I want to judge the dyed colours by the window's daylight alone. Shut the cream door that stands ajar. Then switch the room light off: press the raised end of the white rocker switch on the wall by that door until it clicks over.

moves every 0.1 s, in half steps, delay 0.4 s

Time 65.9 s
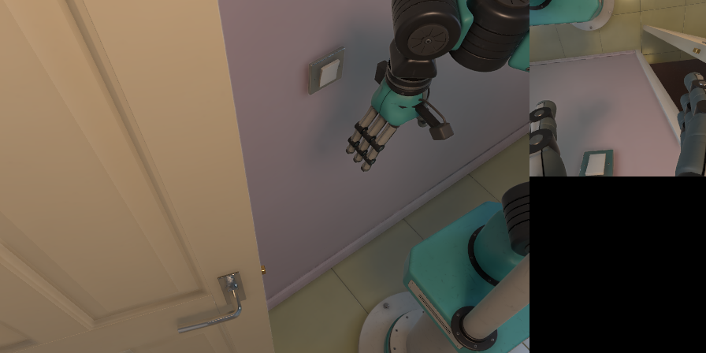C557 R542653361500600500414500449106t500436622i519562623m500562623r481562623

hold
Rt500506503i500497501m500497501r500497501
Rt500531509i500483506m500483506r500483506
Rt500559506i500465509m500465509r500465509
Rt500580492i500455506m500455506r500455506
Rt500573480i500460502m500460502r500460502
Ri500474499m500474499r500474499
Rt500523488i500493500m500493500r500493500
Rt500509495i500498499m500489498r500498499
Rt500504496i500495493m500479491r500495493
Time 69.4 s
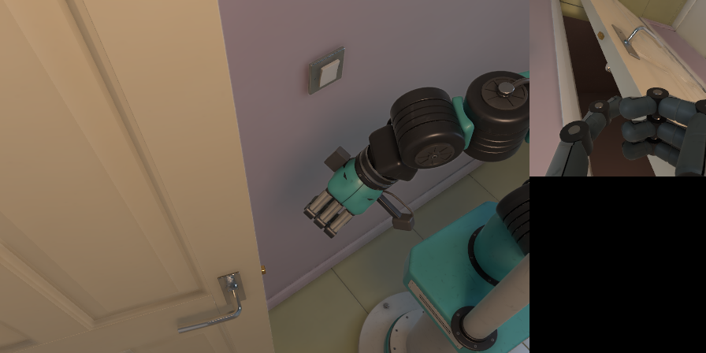C557 R512665334447585500453471416000t500500621i519509591m500510591r481509591

R434520468525486524500
R429520475524486522500
R432518483524488518500
R439514492524494514500
R455512497517496510500
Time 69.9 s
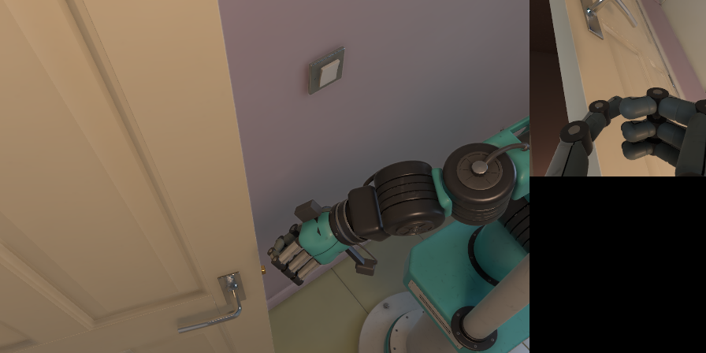C557 R496671321428569505474479406000t500500621i519509591m500510591r481509591

R472508499511498507500
R486502501506500503500
R494502499
hold
hold
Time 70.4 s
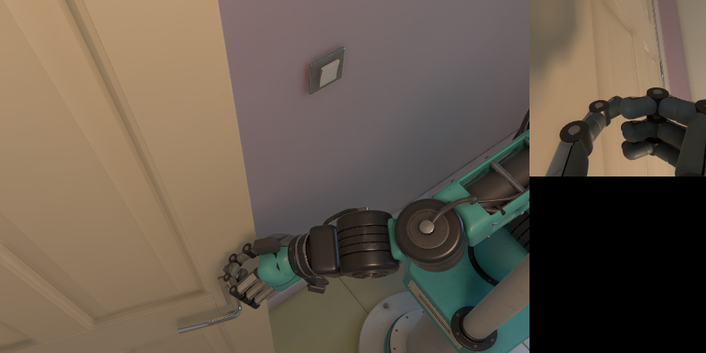C557 R479675317418556511485497401000t500500621i519509591m500510591r481509591

R500500502
R499500508500502500500
R498500516500506502500
R494500523500508502500
R493500527500508502500
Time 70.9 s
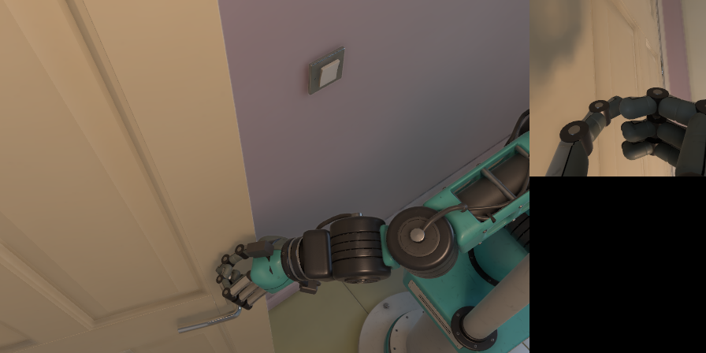C557 R476675318417554512485500401000t500500621i519509591m500510591r481509591

R493500529500508502500
R493500529500508502500
R491500529500510502500
R491500531500510502500
R490502537502512502500
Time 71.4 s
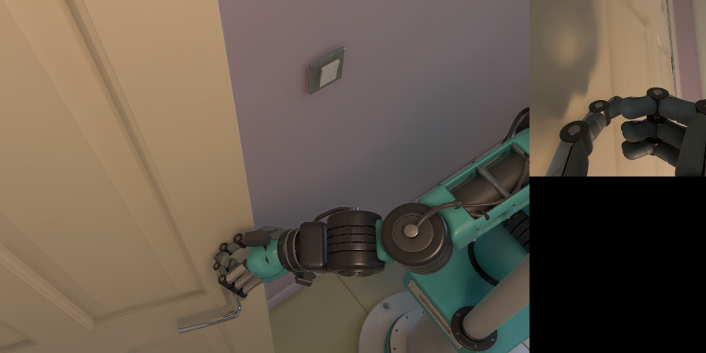C557 R475675323417553517479500402000t500500621i519509591m500510591r481509591

R488502539502514504500t500499501
R483500550500518504500
R478500561501520506500
R473500569503524506500
R469500573505528506500
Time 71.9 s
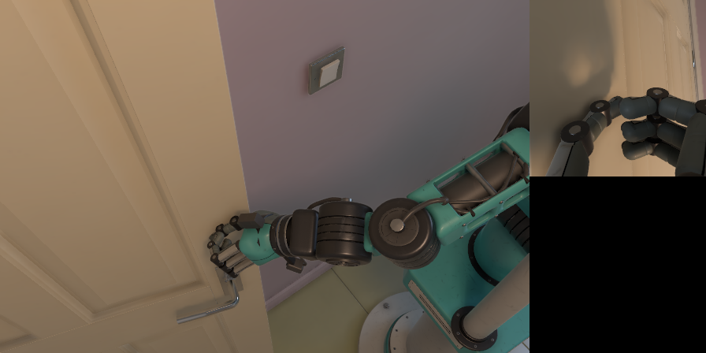C557 R473676332418551526470500405000t500501621i519509591m500510591r481509591

R467502574505528506500t500498501
R467502570503528506500
R468502564503526506500t500498501
R470502557505524506500t500499500
R473500549505520506500
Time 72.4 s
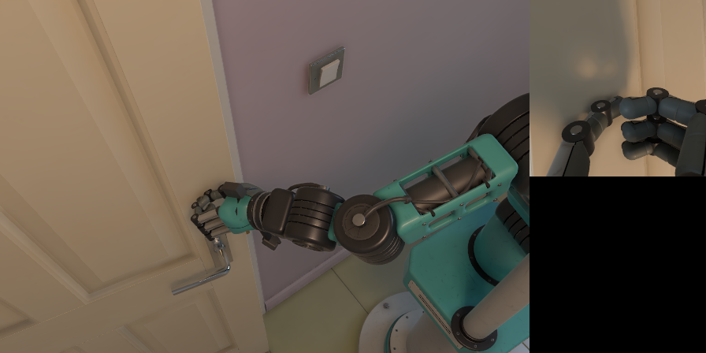C557 R466675350424546545449500414000t500501622i519509591m500510591r481509591

R474500543502518504500
R477500534502514502500
R481502528502512502500t500501500
R486500524502510502500
R488500517502508502500
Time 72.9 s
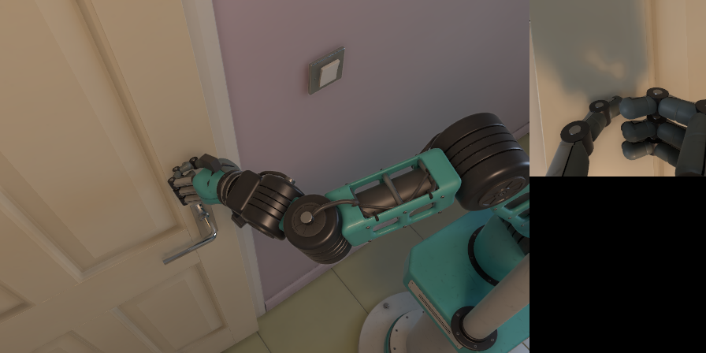C557 R458676367434541562431500427000t500500622i519509591m500510591r481509591

R489500515502506502500
R491500513502506502500
R491500515502506502500
R489500515500504502500t500498501
R488500517500504502500
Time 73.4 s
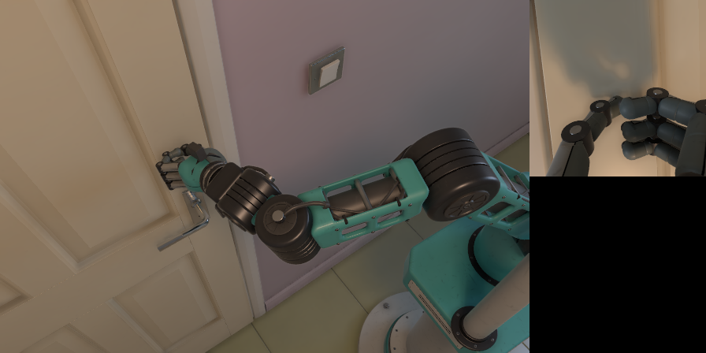C557 R453676374440539570424500435000t500500622i519509591m500510591r481509591

R488500517502506500500t500496502
R488500517
R489500515t500495503
R495500509
hold
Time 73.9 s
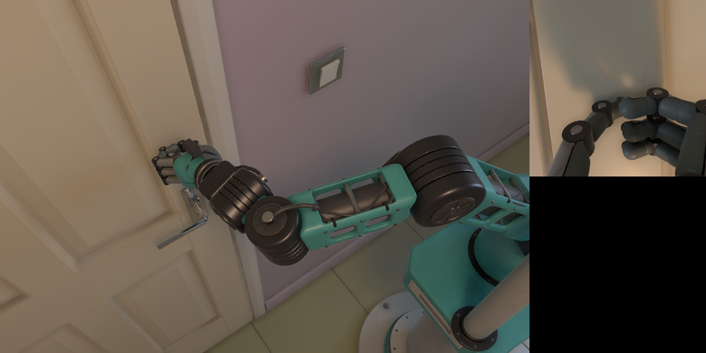C557 R452676377443538573421500438000t500503620i519509591m500510591r481509591

Rt500495503
hold
R496500504t500495504
R502500498
R511500489t500494504
R530500477
R551500467t500500499
R574498474498500500500t500503498
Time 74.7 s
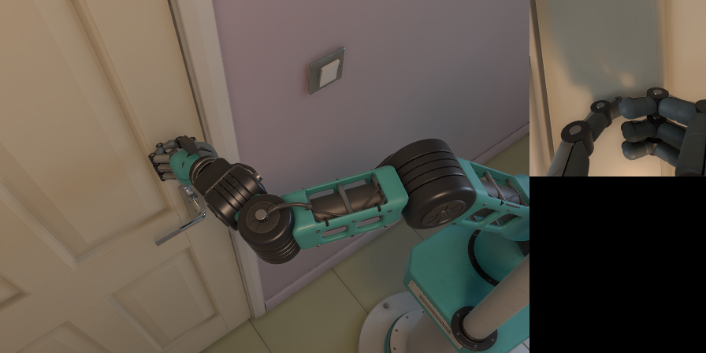C557 R451676378444538574421500439000t500501621i519509591m500510591r481509591

R592496491498502498500
R598496510496504498500
R597496524496504498500
R594494535496502496500
R593494541496502496500
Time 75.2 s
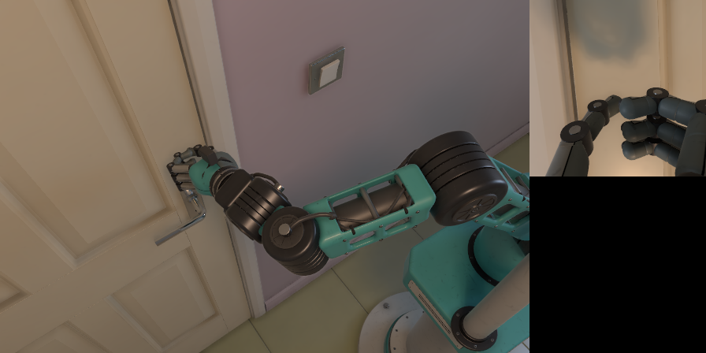C557 R462675373443538573421500439000t500498623i519509591m500510591r481509591

R589494547496504496500
R587494549498504496500
R586494552498504496500
R584494554496504496500
R584494556496504496500
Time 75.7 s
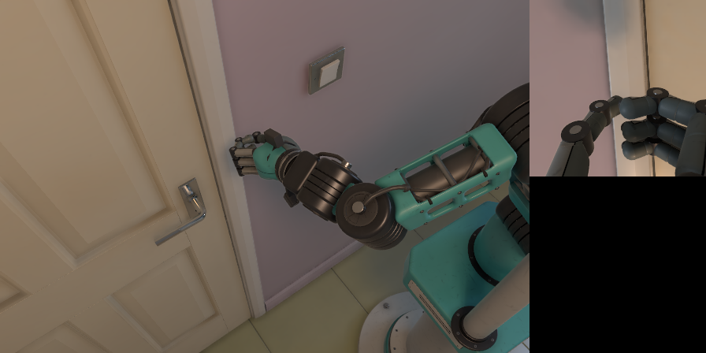C557 R488674379446541573420499441000t500499622i519509591m500510591r481509591

R584494558
R582494558498502498500
R578494556498502498500
R570496551498502498500
R557498542
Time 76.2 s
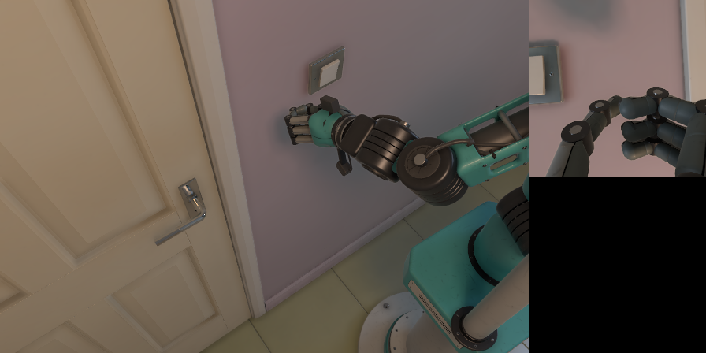C557 R512672394449545573418500443000t500499622i519509591m500510591r481509591

R539498530
R522500518
R509500509
hold
hold
